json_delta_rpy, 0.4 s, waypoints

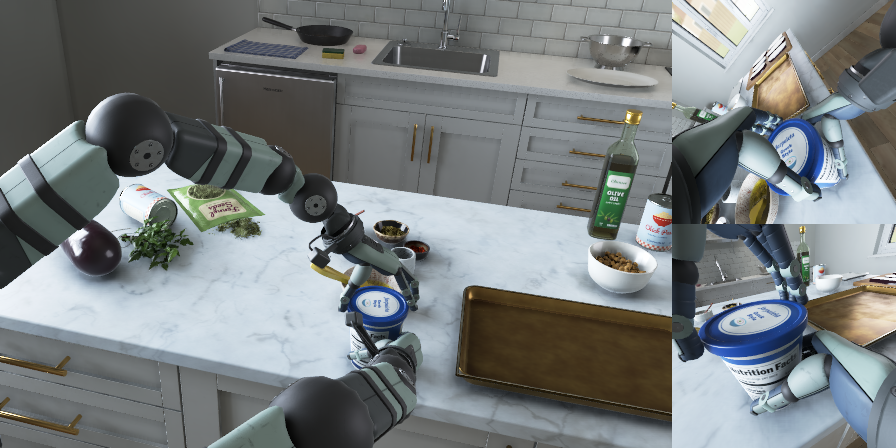R 656 162 35, 0 83 -56, 100 -1 0, 75, tips 13 -7 104, 17 83 106, 3 78 105, -10 76 102. L 651 164 114, 1 -8 -100, -90 44 -4, 81, tips 13 15 101, 18 -92 103, 3 -92 104, -10 -91 102. Camera 170 -467 673, 47 75 -47, 86 -51 4

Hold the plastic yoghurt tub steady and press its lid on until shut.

{"right": {"position": {"x": -0.1, "y": -0.2, "z": 0.0}, "grip": 0.75, "thumb": {"thumb_x": 0.1, "thumb_y": 3.6, "thumb_z": 1.0}, "index": {"index_x": 0.0, "index_y": -1.3, "index_z": 0.3}, "middle": {"middle_x": 0.0, "middle_y": -5.0, "middle_z": 0.0}, "ring": {"ring_x": 0.0, "ring_y": -0.2, "ring_z": 0.0}}, "left": {"position": {"x": 2.1, "y": 4.3, "z": 18.4}, "rotation": {"roll": 0.5, "pitch": 2.2, "yaw": -0.3}, "thumb": {"thumb_x": -2.1, "thumb_y": 4.7, "thumb_z": -2.8}, "index": {"index_x": -0.1, "index_y": -7.8, "index_z": -5.2}, "middle": {"middle_x": 0.0, "middle_y": -7.8, "middle_z": -4.7}, "ring": {"ring_x": 0.0, "ring_y": -8.0, "ring_z": -5.2}}}
